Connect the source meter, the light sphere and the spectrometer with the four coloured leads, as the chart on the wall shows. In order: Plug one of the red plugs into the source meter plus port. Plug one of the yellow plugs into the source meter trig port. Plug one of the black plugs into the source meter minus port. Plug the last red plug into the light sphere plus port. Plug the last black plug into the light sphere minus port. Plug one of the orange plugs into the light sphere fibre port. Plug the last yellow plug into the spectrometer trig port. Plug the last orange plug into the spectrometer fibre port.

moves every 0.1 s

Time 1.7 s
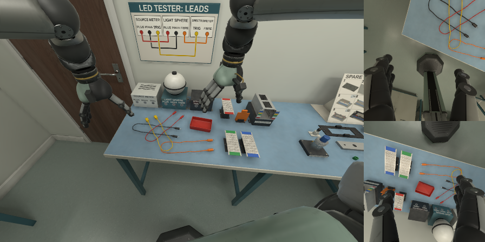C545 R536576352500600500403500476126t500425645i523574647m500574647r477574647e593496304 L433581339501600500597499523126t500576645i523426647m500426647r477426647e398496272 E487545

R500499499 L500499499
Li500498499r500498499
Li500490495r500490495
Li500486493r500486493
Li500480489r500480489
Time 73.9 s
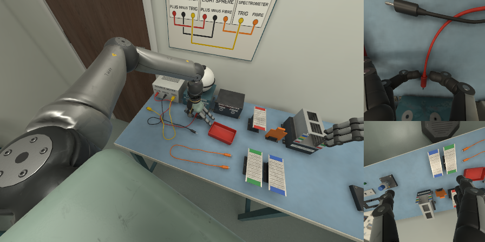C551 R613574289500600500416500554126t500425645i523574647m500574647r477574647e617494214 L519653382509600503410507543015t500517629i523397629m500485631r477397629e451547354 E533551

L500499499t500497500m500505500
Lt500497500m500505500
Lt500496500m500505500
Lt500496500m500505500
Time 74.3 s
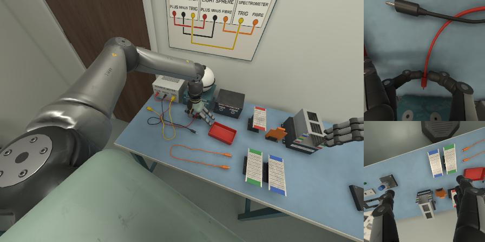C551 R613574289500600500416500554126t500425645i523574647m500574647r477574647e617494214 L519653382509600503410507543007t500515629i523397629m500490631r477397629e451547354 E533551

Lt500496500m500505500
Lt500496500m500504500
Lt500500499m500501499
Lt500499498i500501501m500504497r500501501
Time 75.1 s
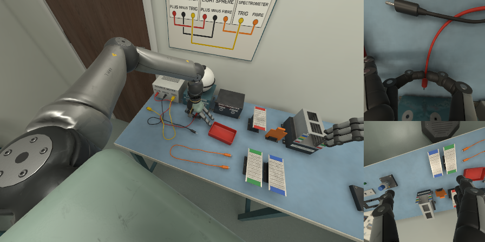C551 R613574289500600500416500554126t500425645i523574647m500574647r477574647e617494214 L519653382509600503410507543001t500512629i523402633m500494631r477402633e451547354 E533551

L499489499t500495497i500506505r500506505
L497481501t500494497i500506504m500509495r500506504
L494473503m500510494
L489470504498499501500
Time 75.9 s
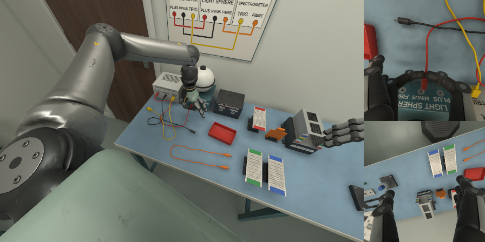C551 R613574289500600500416500554126t500425645i523574647m500574647r477574647e617494214 L509636383506600498409507541000t500511629i523415642m500494631r477415642e442538353 E533551

L471497493496499501500t500492495i500506503r500506503
L476503496496499501500
L484507501497499501500i500504502r500504502
L493512508497499502500
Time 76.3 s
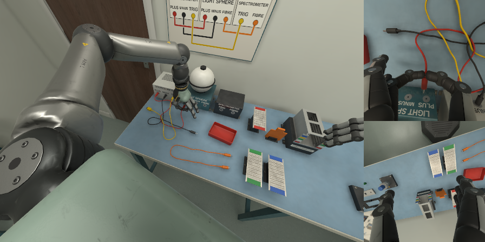C551 R613574289500600501416500554126t500425645i523574647m500574647r477574647e617494214 L499637382505600493408508539000t500511629i523420644m500494631r477420644e436539352 E533551

L501514515
L506511518499499501500
L506508517
L505503512500500500500
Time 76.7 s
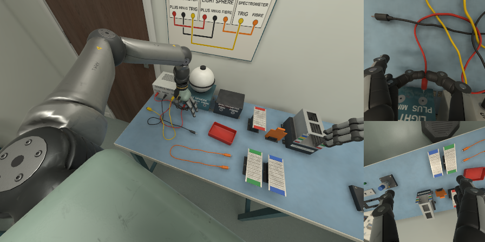C551 R613574289500600500416500554126t500425645i523574647m500574647r477574647e617494214 L500643389503599490407507537000t500511629i523421645m500494631r477421645e443542353 E533551

L502501506
L501499502
hold
L500499500
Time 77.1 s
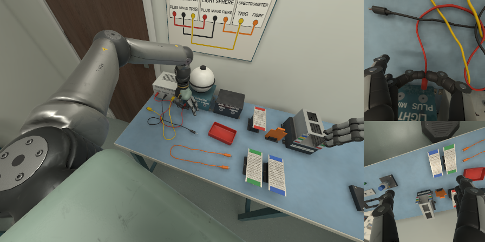C551 R613574289500600501416500554126t500425645i523574647m500574647r477574647e617494214 L501643391504599490408507538000t500511629i523421645m500494631r477421645e446543353 E533551

hold
hold
hold
hold
L500498502
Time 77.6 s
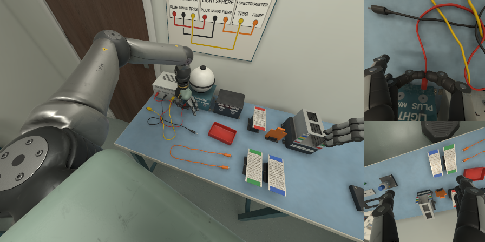C551 R613574289500600500416500554126t500425645i523574647m500574647r477574647e617494214 L501643391504599490408507538000t500511629i523421645m500494631r477421645e446543353 E533551

L502498504
L502500505
L502501505
L503501505
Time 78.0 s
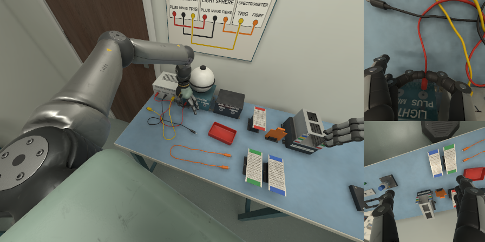C551 R613574289500600500416500554126t500425645i523574647m500574647r477574647e617494214 L502643394504599490408507538000t500511629i523421645m500494631r477421645e449543353 E533551

L502502505
L501502503
L501501502
L500500501
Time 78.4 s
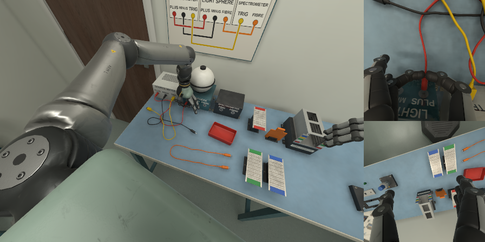C551 R613574289500600500416500554126t500425645i523574647m500574647r477574647e617494214 L503644396504599490408507538000t500511629i523421645m500494631r477421645e452544354 E533551

L500500501
L500500501
L501499502
L501497503
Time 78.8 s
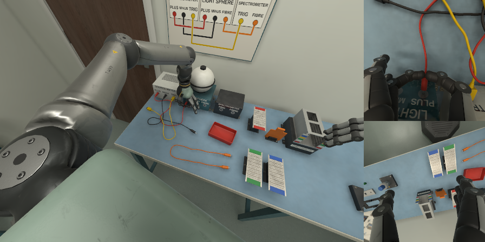C551 R613574289500600501416500554126t500425645i523574647m500574647r477574647e617494214 L503645397503599490408507538000t500511629i523421645m500494631r477421645e452545354 E533551

L502496503
L502496503
hold
hold
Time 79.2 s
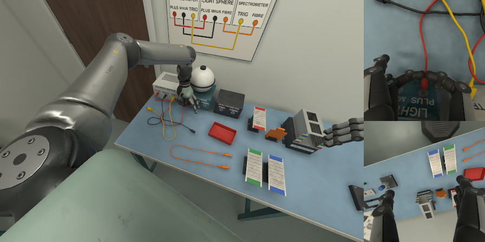C551 R613574289500600501416500554126t500425645i523574647m500574647r477574647e617494214 L503644397503599490408507538000t500511629i523421645m500494631r477421645e453545354 E533551

hold
hold
L502496503503500498500
L503494503505501497500
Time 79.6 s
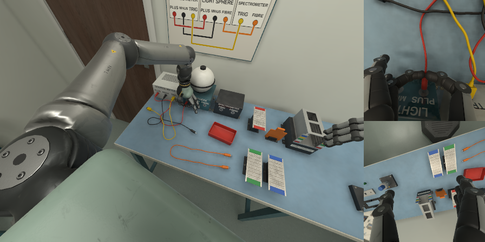C551 R613574289500600501416500554126t500425645i523574647m500574647r477574647e617494214 L503644397504600493408507538000t500511629i523421645m500494631r477421645e452544354 E533551

L503493504505500498500
L504495505504500498500
L504497506504500498500
L504496508
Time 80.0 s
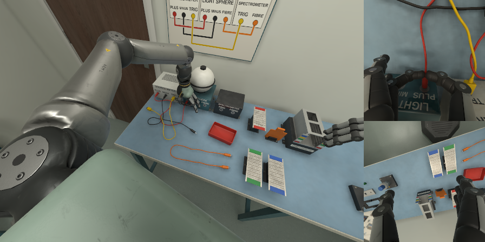C551 R613574289500600501416500554126t500425645i523574647m500574647r477574647e617494215 L504643398506600498408507538000t500512630i523421645m500494631r477421645e448544354 E533551

L504496510503500499500
L505497510503500498500
hold
hold
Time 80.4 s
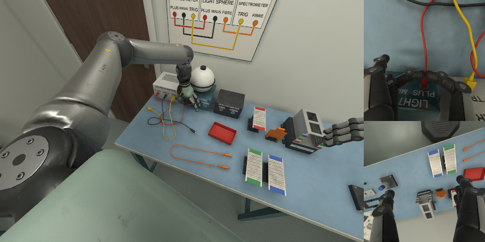C551 R613574289500600501416500554126t500425645i523574647m500574647r477574647e617494215 L505643400507600499408507538000t500511629i523421645m500494631r477421645e448544354 E533551

hold
L504497506
hold
L503497503t500496496i500494497m500507494r500494497
L502497501t500504500i500486492m500496498r500486492
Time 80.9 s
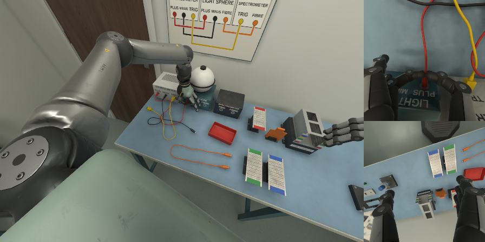C551 R613574289500600501416500554126t500425645i523574647m500574647r477574647e617494215 L505643400508600500408507538000t500512629i523419644m500494631r477419644e448544354 E533551

Lt500509499i500482489m500487499r500482489
L501497500t500510500i500484489m500485500r500484489
L499494498t500511501i500488491m500489501r500488491e499494500
L496491494501501500500t500508501i500492494r500492494
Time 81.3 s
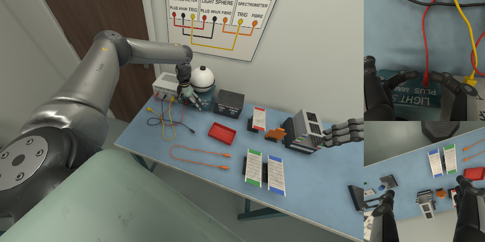C551 R613575289500600500416500554126t500425645i523574647m500574647r477574647e617495214 L504642399508600500408507539023t500521629i523400632m500481630r477400632e446543353 E533551

L494488486500505500500t500503500
L493484481500510500500t500499500
L494481481500518500500
L495481482500526500500
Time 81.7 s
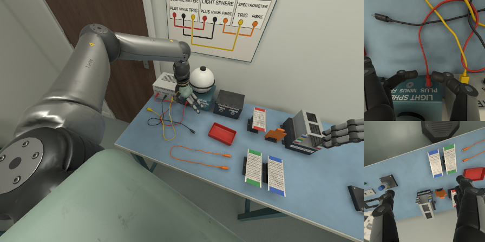C551 R613575289500600500416500554126t500425645i523574647m500574647r477574647e617495214 L502636391508600499418507557024t500522629i523397629m500480631r477397629e440539352 E533551

L498485480500532499500
L503489476500536499500
L506493472500537499500e503489498
L509496470500538499500e506488498
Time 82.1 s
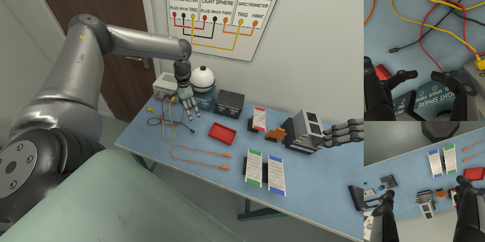C551 R613574289500600500416500554126t500425645i523574647m500574647r477574647e617494214 L504631381508600495460507591024t500521629i523397629m500480631r477397629e437533351 E533551

L509498470500538499500
L510498469500539499500
L510500469500539499500
L510502471500538499500
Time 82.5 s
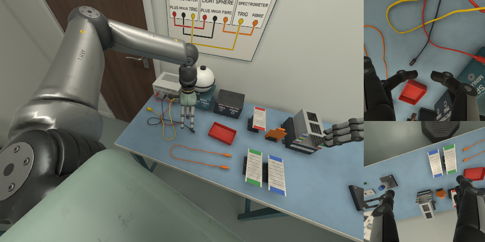C551 R613574289500600500416500554126t500425645i523574647m500574647r477574647e617494214 L508631368506600492518507598024t500521629i523397629m500480631r477397629e439530351 E533551

L508505477499535499500
L506509483499532499500e512506503
L503514490499527499500e511509503
L501518495499522499500e511510503
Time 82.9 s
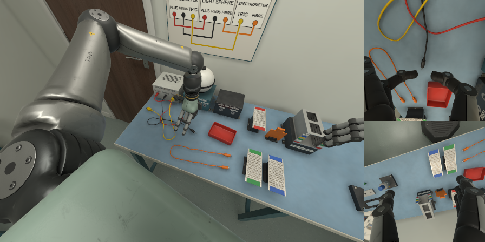C551 R613574289500600500416500554126t500425645i523574647m500574647r477574647e617494214 L511636362502599489560507580024t500521629i523397629m500480631r477397629e444531352 E533551

L500520497500514500500e511510503
L499520498500506500500e508511503
L499516499500502500500e506509502
L499510499
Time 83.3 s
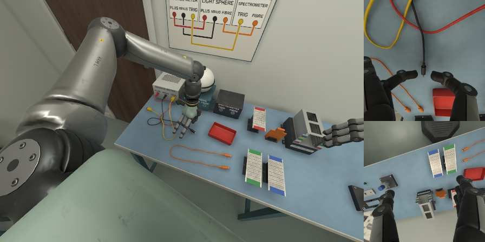C551 R613574289500600500416500554126t500425645i523574647m500574647r477574647e617494214 L511644361501599489567508573024t500521629i523397629m500480631r477397629e447535352 E533551

hold
L499500499
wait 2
L499503499
L499507497501499500500t500496498i500501501m500506497r500501501
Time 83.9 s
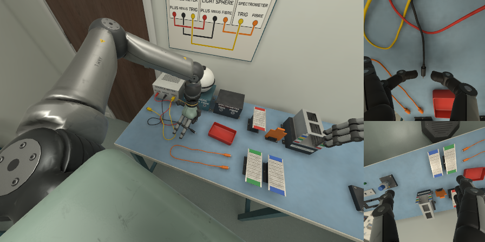C551 R613574289500600500416500554126t500425645i523574647m500574647r477574647e617494214 L510646361501599489567508574024t500521629i523397629m500480631r477397629e447536353 E533551

L498512496502498500500t500499500i500501500m500501500r500501500
L498515496501498500500t500497499m500504499
L498515497t500493496i500503502m500511495r500503502
L499513499501499500500t500501500i500497498m500501500r500497498
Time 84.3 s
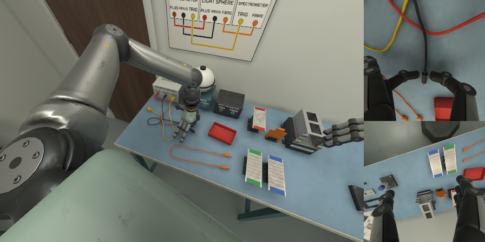C551 R613574289500600500416500554126t500425645i523574647m500574647r477574647e617495214 L510652360501599490565507575015t500518628i523402633m500485629r477402633e448540353 E533551

L500509500t500501501i500498498m500497502r500498498
L500505499500500500500i500494495r500494495
Li500496496r500496496
hold
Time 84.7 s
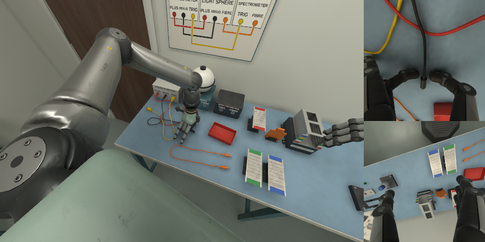C551 R613574289500600500416500554126t500425645i523574647m500574647r477574647e617495214 L510655360501600491565506576018t500518628i523400631m500483630r477400631e448541353 E533551

hold
Lt500502502
Li500499499r500499499
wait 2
L500498498t500498501m500503500
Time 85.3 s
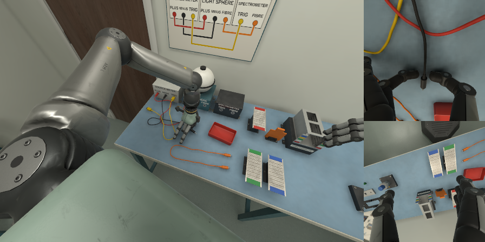C551 R613574289500600500416500554126t500425645i523574647m500574647r477574647e617495214 L510655360501600491565506576018t500518628i523398629m500482631r477398629e448541353 E533551

L500496498t500496501m500505500
hold
Lt500496500m500505500
Lt500496500m500505500
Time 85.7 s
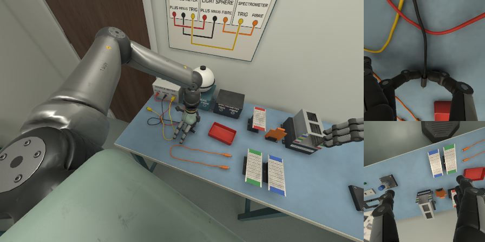C551 R613574289500600500416500554126t500425645i523574647m500574647r477574647e617494214 L510654360501600491565507576010t500515629i523398629m500487631r477398629e448541353 E533551

Lm500505500
Lt500496500m500505500
Lt500496500m500505500
Lt500499498i500501501m500502498r500501501
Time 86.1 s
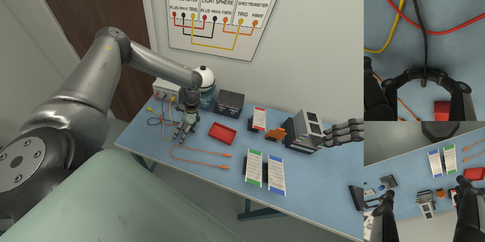C551 R613574289500600500416500554126t500425645i523574647m500574647r477574647e617495214 L510654360501600491565507576003t500512630i523398629m500491632r477398629e448541353 E533551

Lt500499497i500504503m500504496r500504503
Li500506505r500506505
Lt500496498i500506505m500506497r500506505
L499498499i500506505m500507497r500506505
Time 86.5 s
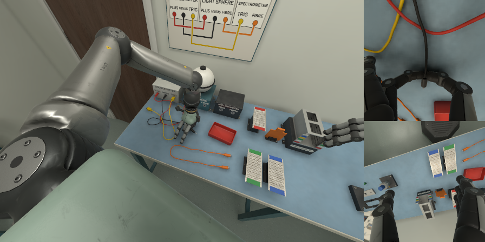C551 R613574289500600500416500554126t500425645i523574647m500574647r477574647e617495214 L510654360501600491565507576002t500512628i523403634m500492630r477403634e448541353 E533551

L499494499t500494498i500506505m500508497r500506505
L500489500500499500500i500507504m500508496r500507504
L500482501500496500500i500507504r500507504
L500476502500491500500i500507504r500507504
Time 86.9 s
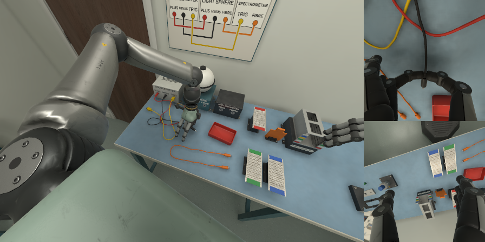C551 R613574289500600500416500554126t500425645i523574647m500574647r477574647e617495214 L510648360501600491561506579001t500512629i523411639m500492630r477411639e447539353 E533551

L500475504500483500500i500507504r500507504
L500476505500475501500e495490498
L501474507501468501500i500506503m500509495r500506503
L501473508501464501500t500494496i500505503m500510494r500505503
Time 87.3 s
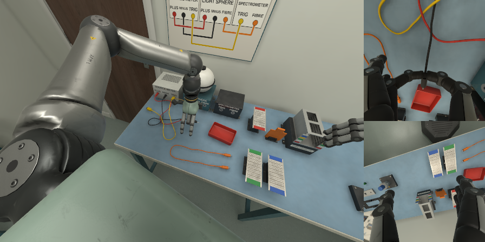C551 R613574289500600500416500554126t500425645i523574647m500574647r477574647e617494214 L511638363504600492531506595001t500512629i523417642m500493630r477417642e443534352 E533551

L500475509500463501500t500493496i500505503m500511494r500505503
L499478512500462501500m500512493
L499485516500462501500
L498493520500462501500t500492496e500501500
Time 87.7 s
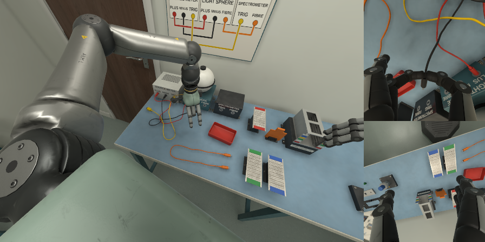C551 R613574289500600501416500554126t500425645i523574647m500574647r477574647e617494214 L511629370507600495468507594001t500511629i523422645m500493630r477422645e439533352 E533551

L499504520500462501500e504507502
L501511518500463500500e507512503
L502517515500466500500e508513503
L502519512500468501500
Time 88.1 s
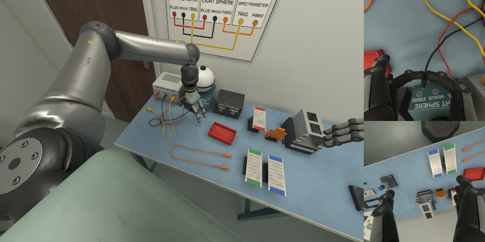C551 R613574289500600500416500554126t500425645i523574647m500574647r477574647e617495214 L511634377508600498427507568000t500511629i523422645m500493630r477422645e440537352 E533551

L503517509500472500500
L503515509501477500500
L505513512501485500500
L506510514500493500500t500493496m500510494
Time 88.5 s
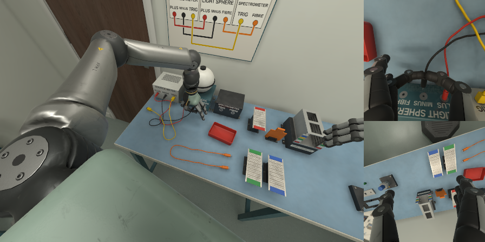C551 R613574289500600500416500554126t500425645i523574647m500574647r477574647e617494214 L513642383507600501408507539000t500511629i523422645m500493630r477422645e444543353 E533551

L505505512500497500500t500496498i500501500m500507497r500501500
L503501507i500500499m500506497r500500499
L501499503i500498499r500499499
Lr500497499
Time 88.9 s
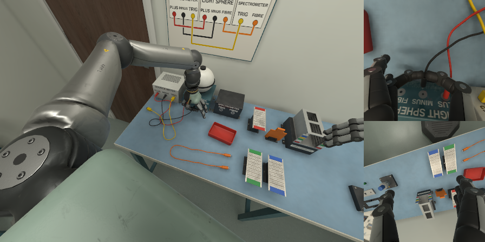C551 R613574289500600500416500554126t500425645i523574647m500574647r477574647e617494214 L514643387507600501407506537001t500511629i523422645m500493631r477422645e448544353 E533551

L499499499
hold
hold
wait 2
L501499502504500498500
